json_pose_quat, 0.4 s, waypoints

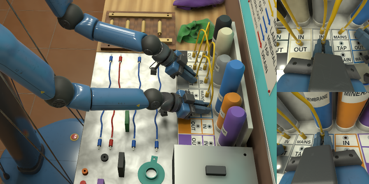R 715 -67 55, 89 17 -42, 19 -98 0, 12. L 671 75 56, 75 -13 -64, -17 -99 0, 12. Base. Camera 529 -812 1111, -5 61 -79, 100 6 -2
{"right": {"position": [0.715, -0.067, 0.055], "rotation": [0.052, -0.839, -0.079, -0.536], "gripper": 0.012}, "left": {"position": [0.671, 0.075, 0.056], "rotation": [0.037, 0.903, -0.078, 0.420], "gripper": 0.012}, "base": [0.000, 0.000, 0.000]}

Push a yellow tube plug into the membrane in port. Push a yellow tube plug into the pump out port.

{"right": {"position": [0.714, -0.067, 0.055], "rotation": [0.052, -0.838, -0.079, -0.537], "gripper": 0.025}, "left": {"position": [0.669, 0.076, 0.056], "rotation": [0.036, 0.904, -0.078, 0.419], "gripper": 0.024}}
